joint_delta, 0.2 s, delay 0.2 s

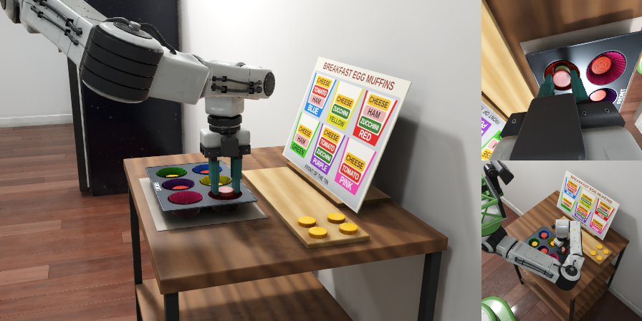R joints 59 77 -108 115 -110 80 -47, 682 0 51, 0 0 -100, -96 -28 0, 35. Torso joints 520. Base. Camera 699 -1043 442, 1 95 -31, 100 -1 0

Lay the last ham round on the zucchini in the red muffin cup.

R500500500499500500499514 B500500500
